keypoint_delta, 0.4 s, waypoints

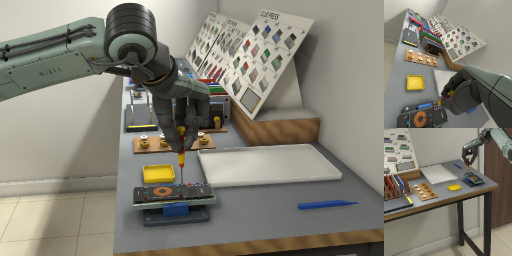R -21 287 697, 7 99 8, 53 -10 84, 0, tips 22 45 149, 31 67 150, 8 62 149, -14 51 70. Base. Camera 425, 0 35 94, 100 0 0

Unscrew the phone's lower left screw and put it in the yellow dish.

R511502497496500506472501503t501507498i498494498m500500500r500500500 B500500500
